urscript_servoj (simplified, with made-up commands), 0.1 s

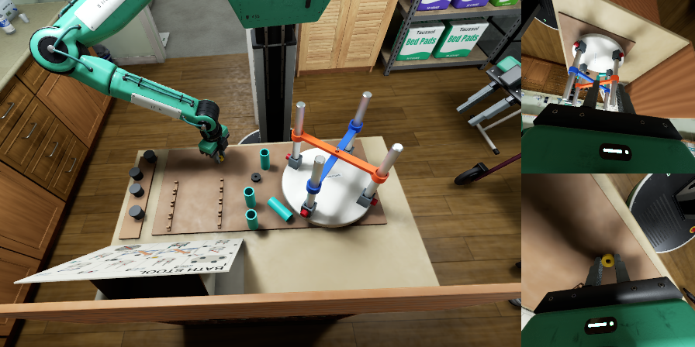R joints 62 54 -116 120 46 -60 25, 347 -250 28, 0 0 -100, -84 55 0, 23. L joints 74 81 -84 103 123 -65 -73, 515 398 314, 8 -63 -77, 99 13 0, 32. Torso joints 778. Base. Camera 916 -107 766, -54 0 -84, 8 100 -5
right: servoj([1.0841, 0.9339, -2.0282, 2.0882, 0.8066, -1.0523, 0.4438])
right: rq_move(201)
left: servoj([1.2925, 1.4202, -1.4693, 1.7905, 2.1517, -1.1283, -1.2729])
left: rq_move(180)
set_torso([0.778])
set_base([0.000, 0.000, 0.0000])

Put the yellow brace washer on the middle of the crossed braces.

right: servoj([1.1399, 0.9401, -2.0034, 2.1465, 0.8671, -1.1124, 0.4414])
right: rq_move(211)
left: servoj([1.2928, 1.4201, -1.4691, 1.7897, 2.1522, -1.1292, -1.2733])
set_base([0.000, 0.000, 0.0002])
